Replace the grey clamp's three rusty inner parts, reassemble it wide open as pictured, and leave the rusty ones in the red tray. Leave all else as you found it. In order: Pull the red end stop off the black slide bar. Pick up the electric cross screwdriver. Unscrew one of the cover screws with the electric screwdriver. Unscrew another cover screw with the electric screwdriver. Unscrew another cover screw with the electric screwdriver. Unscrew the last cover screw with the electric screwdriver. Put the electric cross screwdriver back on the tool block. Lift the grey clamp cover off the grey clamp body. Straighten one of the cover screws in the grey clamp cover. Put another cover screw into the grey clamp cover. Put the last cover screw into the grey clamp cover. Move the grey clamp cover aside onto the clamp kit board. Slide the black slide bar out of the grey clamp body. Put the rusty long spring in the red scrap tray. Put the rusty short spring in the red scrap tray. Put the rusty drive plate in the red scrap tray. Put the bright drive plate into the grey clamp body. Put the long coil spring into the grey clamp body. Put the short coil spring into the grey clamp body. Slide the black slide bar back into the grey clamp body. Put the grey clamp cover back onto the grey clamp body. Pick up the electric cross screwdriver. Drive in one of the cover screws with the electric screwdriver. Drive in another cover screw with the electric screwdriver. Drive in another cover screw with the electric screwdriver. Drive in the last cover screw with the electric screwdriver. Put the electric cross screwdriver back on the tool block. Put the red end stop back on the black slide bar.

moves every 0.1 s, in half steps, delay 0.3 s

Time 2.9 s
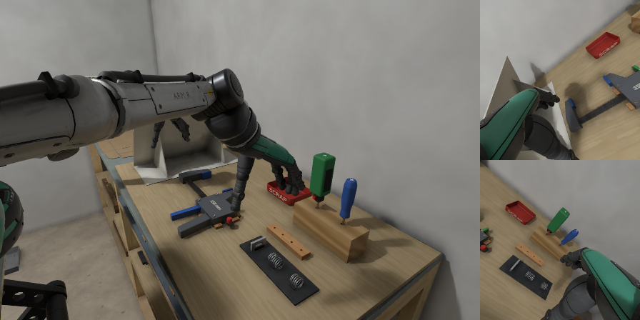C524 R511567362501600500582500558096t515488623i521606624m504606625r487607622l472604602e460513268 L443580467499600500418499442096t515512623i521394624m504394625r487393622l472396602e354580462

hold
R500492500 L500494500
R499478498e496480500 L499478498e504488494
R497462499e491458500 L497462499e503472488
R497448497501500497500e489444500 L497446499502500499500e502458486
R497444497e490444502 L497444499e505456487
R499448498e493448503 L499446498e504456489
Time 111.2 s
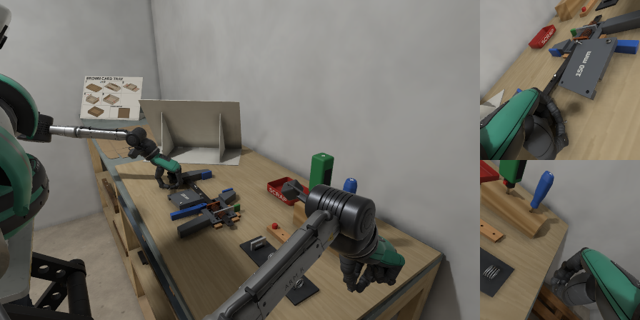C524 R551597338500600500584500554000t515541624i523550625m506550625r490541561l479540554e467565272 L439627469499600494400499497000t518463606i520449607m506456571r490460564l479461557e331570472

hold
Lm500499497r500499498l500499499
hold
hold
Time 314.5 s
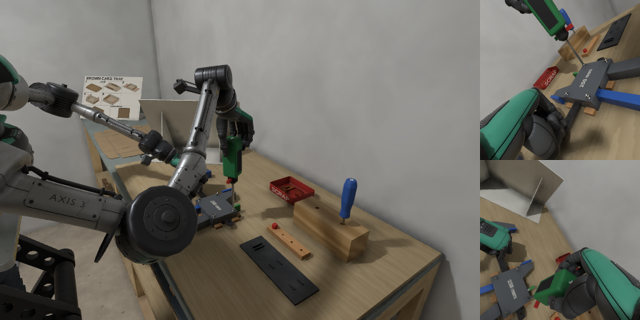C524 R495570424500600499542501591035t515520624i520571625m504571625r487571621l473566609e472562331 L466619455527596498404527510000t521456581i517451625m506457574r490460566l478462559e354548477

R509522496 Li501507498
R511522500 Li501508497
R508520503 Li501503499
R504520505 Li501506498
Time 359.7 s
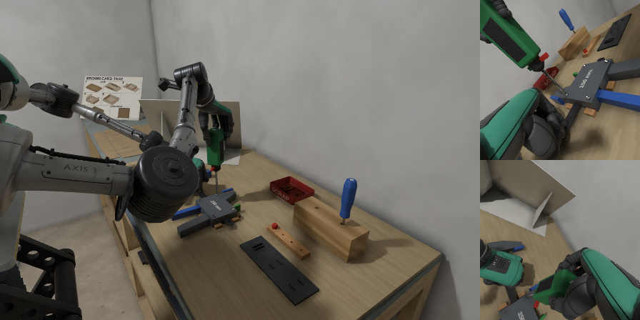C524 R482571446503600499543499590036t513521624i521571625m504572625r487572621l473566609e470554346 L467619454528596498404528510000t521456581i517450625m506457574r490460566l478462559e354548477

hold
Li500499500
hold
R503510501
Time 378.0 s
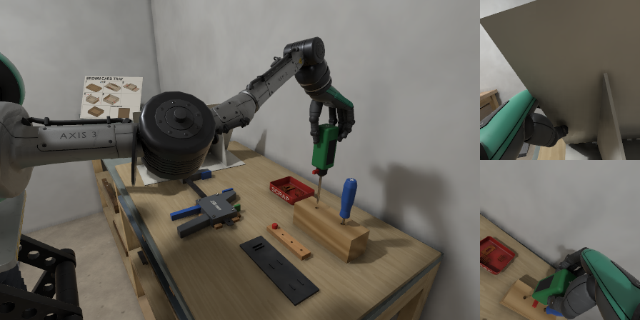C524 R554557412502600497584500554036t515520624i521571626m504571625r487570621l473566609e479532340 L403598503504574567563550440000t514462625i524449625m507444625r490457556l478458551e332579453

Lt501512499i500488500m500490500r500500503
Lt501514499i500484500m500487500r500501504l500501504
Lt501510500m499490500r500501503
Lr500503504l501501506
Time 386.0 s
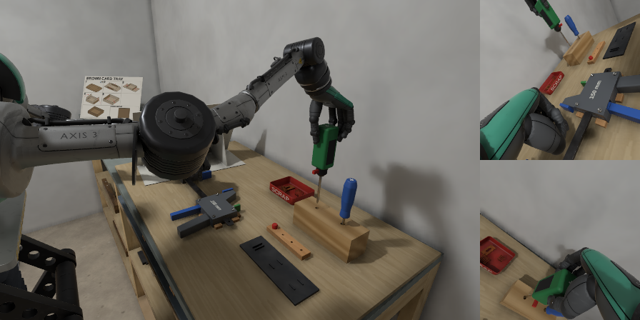C524 R554557412502600497584500554036t515520624i521571626m505571626r487570621l473566609e479532340 L467608455525597497404526509000t527453583i517451625m506456579r490460570l476462565e348564470

R455484511 L499530498t498502499i500501500
R429478518 L497534499
R411476522 L498530501
R399480525501494502500 L498524501
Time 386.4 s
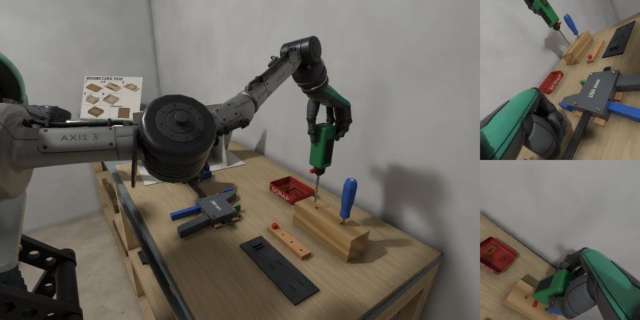C524 R551556413502600497584500554036t515520624i521571626m505571626r487570621l473566609e479533339 L467610454525597497404525510000t522455581i517452624m507457575r490460566l477462560e348565469

R396488527501486502500 L498524501
R396498527500480500500 L497526499i500499500
R396506527498476501500 L499524498
R397510529499472503500 L499514498
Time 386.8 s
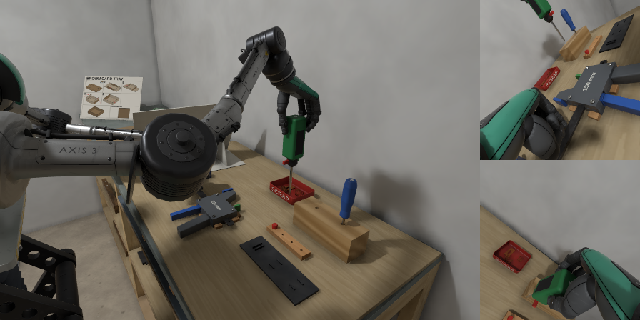C524 R533552418502600498583500556036t515520624i521571626m505571626r487570621l473566609e480539336 L467617455525597497404526509000t521456580i517453624m507457574r490460566l477462559e348567468

R397510529499472503500e494520501 Li500498501
R397510530499472503500e493516503 Li500499500
R399510530498472501500 L497514499i500498501
R399510530500472500500 Li499497501
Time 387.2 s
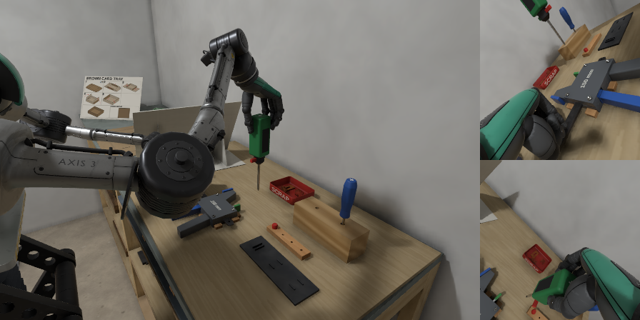C524 R511554425503600498572499570036t515520624i521571626m505571626r487570621l473566609e478545335 L467619454527596497404527509000t521456580i518454624m507457574r490460566l477462559e348568467

R398510528501474502500
R403512528501474502500
R413514526500476500500t503537487
R432522519498484501500
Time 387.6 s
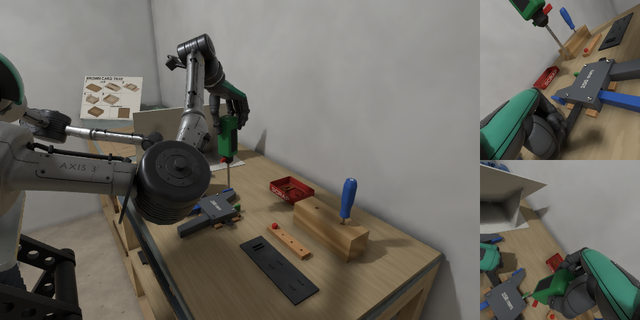C524 R490557431503600498556499583036t515520624i521571626m505571626r487570621l473566609e477548337 L467619454527596497404527509000t521456580i517454624m507457574r490460566l477462559e348568467

R452528515499492503500 Li499497501
R467532510
R477530508 Li499496501
R489518505
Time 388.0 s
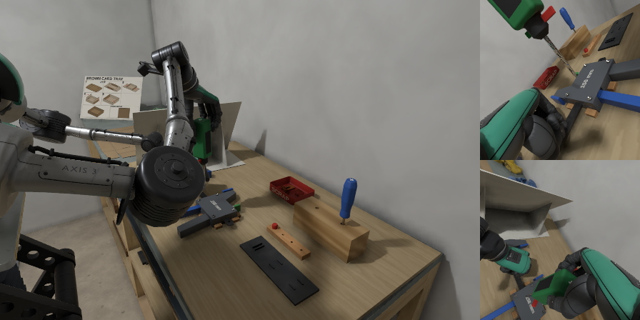C524 R473561435503600498544500590036t516520624i521571626m505571625r487570621l473566609e474552340 L467619454527596497404527509000t521456580i517453624m507457574r490460566l477462559e348568467

hold
R501498502
Li499495502
hold
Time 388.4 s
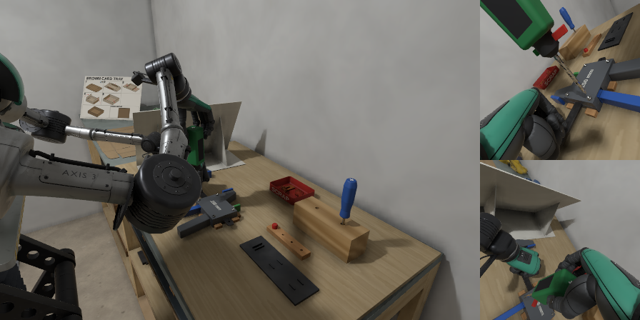C524 R469566437503600498544500590036t516520624i521571626m505571625r487569621l473566609e472555341 L467619454527596497404527509000t521456580i517454624m507457574r490460566l477462559e348568467

Li499494502
R504500500
Li499496501
Li499495501
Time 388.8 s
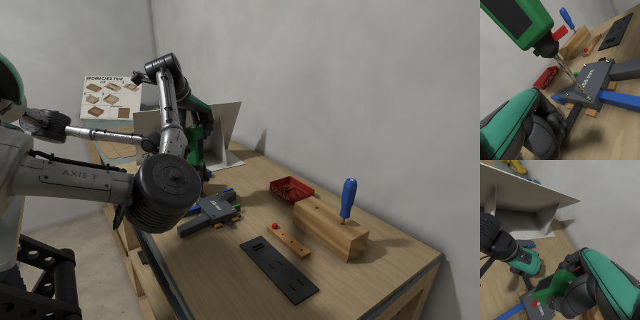C524 R469566437503600498544500590036t516520624i521571626m505571625r487569621l473566609e472555341 L467619454527596497404527509000t521456580i517453624m507457574r490460566l477462559e348568467

Li499496501
Li499493502
Li499496502
R503502503499500498500 Li498492503
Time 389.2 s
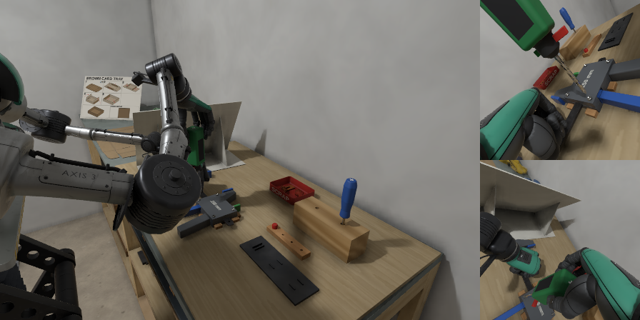C524 R469566437503600498544500590036t516520624i521571626m505571625r487569621l473566609e472555341 L467619454527596497404527509000t521456580i517452624m507457574r490460566l477462559e348568467

R504510505499498498500t501536487m499488495
R502512505499498498500 Li499496501
R503510501
R503508501t501537487
R503510501t501538486 Li499496501
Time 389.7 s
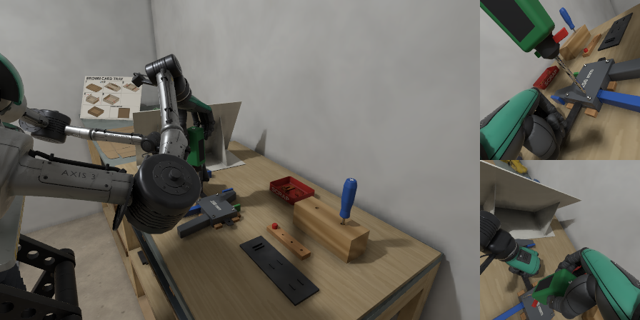C524 R469567437504600498543500590036t516520624i521571626m504571625r487569621l473566609e472556341 L467619454527596497404527509000t521456580i517451625m507457574r490460566l477462559e348568467

R500512500 Li499496501
R500516500 Li499495502
R501518502500500500500
R502516504 Li499497501
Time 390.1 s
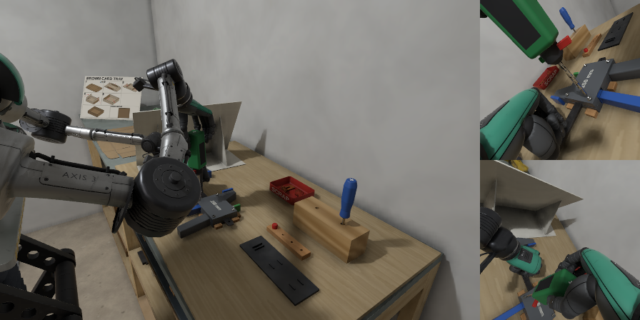C524 R469570437504600498543500590036t516520624i521571626m503571625r487569621l473566609e472557341 L467619454527596497404527509000t521456580i517452624m507457574r490460566l477462559e348568467

R502516504t501539485i500479494m501487496
R502516499 Li500498501
R503516497 Li500499500
R506516495
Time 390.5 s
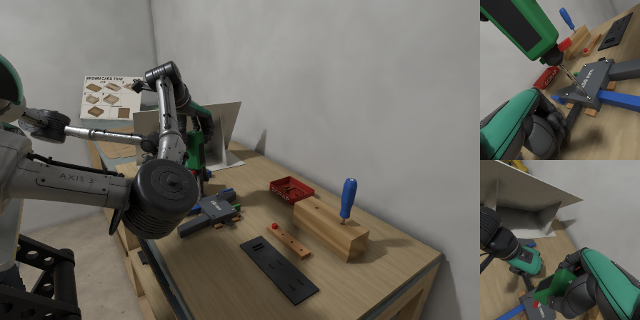C524 R469570438505600499543499590036t516520624i521571625m503571625r487569621l473566609e471557340 L467619454527596497404527509000t521456580i517450625m507457574r490460566l477462559e348568467

R509516496
R511516500
R508516503
R505516506
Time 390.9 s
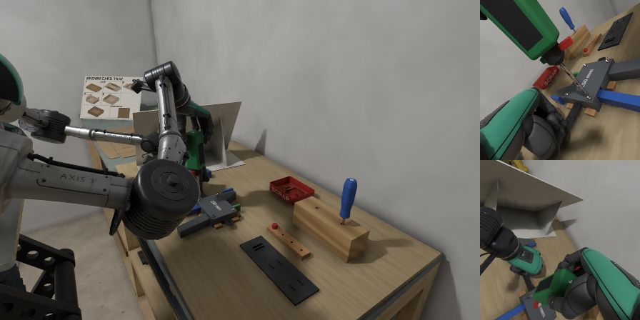C524 R469570437505600499543499590036t516520624i522571626m504571625r487570621l473566609e471557340 L467619454527596497404527509000t521456580i517451625m507457574r490460566l477462559e348568467

R501516506
R499516503
R500516500
R503516497
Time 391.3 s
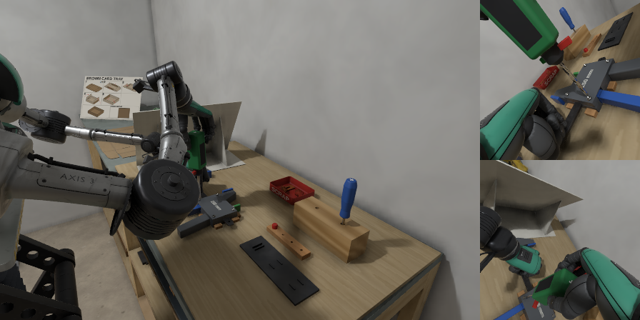C524 R469570438504600499543499590036t515520624i522571626m504571625r487570621l473566609e471557340 L467619454527596497404527509000t521456580i517452625m507457574r490460566l477462559e348568467

hold
hold
hold
hold
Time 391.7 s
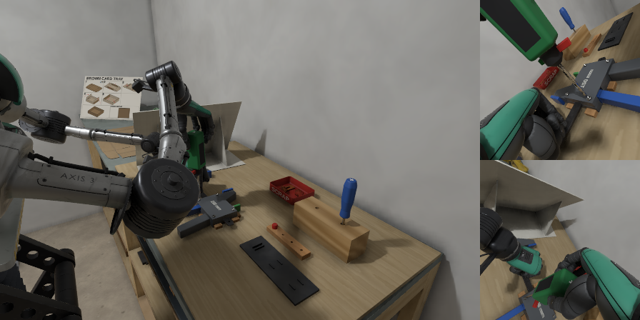C524 R469570438505600499543499590036t515520624i522571626m504571625r487570621l473566609e471557340 L467619454527596497404527509000t521456580i517452625m507457574r490460566l477462559e348568467

hold
hold
hold
hold
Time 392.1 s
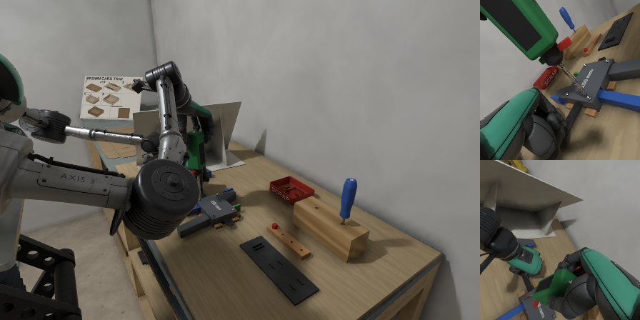C524 R469570438505600499543499590036t515520624i522571626m504571625r487570621l473566609e471557340 L467619454527596497404527509000t521456580i517452625m507457574r490460566l477462559e348568467

hold
hold
hold
hold
